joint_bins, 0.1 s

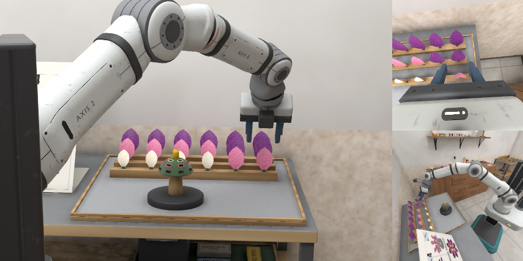R joints 59 52 58 29 44 -52, 544 -647 106, 53 -23 -82, -39 -92 0, 53. Torso joints 411. Camera -757 -1 464, 91 -34 -23, -34 -94 1

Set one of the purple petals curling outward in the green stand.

129 129 128 131 128 126 122 128
